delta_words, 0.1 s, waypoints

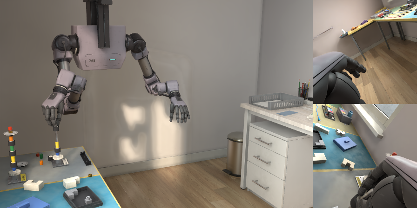R -445 429 1476, 1 100 -8, -38 -6 -92, 6, tips 15 37 124, 21 58 125, 5 57 124, -12 41 58, -27 38 53. L 105 518 1851, -7 96 -27, -38 22 90, 96, tips 15 12 123, 26 -105 124, 5 -106 125, -16 -106 122, -40 -102 103. Base. Camera 1379, 0 22 97, 100 0 0

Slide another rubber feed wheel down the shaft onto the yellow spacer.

R right 1 down 18 away 5 tipaway 2 tipleft 1 close 6t501509497i500496499m500497499r500501499l500501499 L away 2 tipaway 1 B500500500
